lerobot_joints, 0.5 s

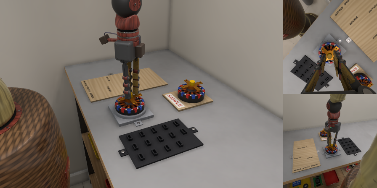R joints -27 0 40 111 1 28 55, 401 190 85, 0 0 -100, 48 87 0, 26. Torso joints 263. Camera 335 -479 471, 13 85 -51, 99 -16 -1
{"j1.pos": -26.9, "j2.pos": 0.5, "j3.pos": 40.2, "j4.pos": 110.8, "j5.pos": 0.5, "j6.pos": 28.4, "j7.pos": 55.5, "grip.pos": 20, "t1.pos": 262.8}

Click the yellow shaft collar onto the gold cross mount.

{"j1.pos": -27.1, "j2.pos": -0.4, "j3.pos": 39.6, "j4.pos": 111.2, "j5.pos": 0.4, "j6.pos": 29.6, "j7.pos": 55.7, "grip.pos": 21, "t1.pos": 262.8}
